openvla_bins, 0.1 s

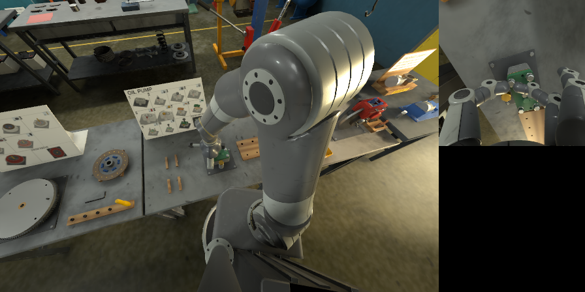R -39 66 778, 0 51 86, 6 -86 50, 6, tips 0 -16 158, 30 99 175, 0 12 160, -30 101 173. Base. Head 8 60. Camera 792, 0 -50 -87

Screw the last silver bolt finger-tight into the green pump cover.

128 128 128 128 128 129 0 128 128 128 128 125 130 128 128 128 128 126 129 128 128 128 128 128
